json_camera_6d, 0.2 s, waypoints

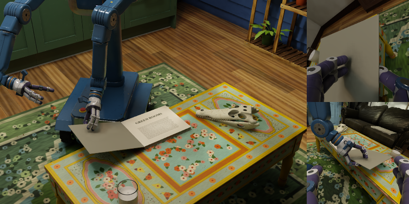R -495 -33 1752, 94 33 3, -9 33 -94, 126, tips 0 -75 146, 12 74 147, -12 74 147. L -301 120 1769, -14 91 -39, -58 24 78, 36, tips 0 28 145, 12 -26 147, -12 -26 147. Camera 1181, 1 -83 -56
{"right": {"position": [-0.495, -0.033, 1.752], "rotation": [0.319, -0.886, -0.336, -0.088, 0.325, -0.942], "gripper": 0.126, "thumb": [0.000, -0.075, 0.146], "index": [0.012, 0.074, 0.147], "middle": [-0.012, 0.074, 0.147]}, "left": {"position": [-0.301, 0.120, 1.769], "rotation": [-0.805, -0.335, -0.489, -0.575, 0.241, 0.782], "gripper": 0.036, "thumb": [0.000, 0.028, 0.145], "index": [0.012, -0.026, 0.147], "middle": [-0.012, -0.026, 0.147]}}

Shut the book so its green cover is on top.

{"right": {"position": [-0.495, -0.033, 1.752], "rotation": [0.321, -0.886, -0.336, -0.088, 0.325, -0.942], "gripper": 0.126, "thumb": [0.000, -0.075, 0.146], "index": [0.012, 0.074, 0.147], "middle": [-0.012, 0.074, 0.147]}, "left": {"position": [-0.286, 0.091, 1.760], "rotation": [-0.726, -0.313, -0.613, -0.684, 0.229, 0.693], "gripper": 0.036, "thumb": [0.000, 0.027, 0.145], "index": [0.012, -0.026, 0.147], "middle": [-0.012, -0.026, 0.147]}}
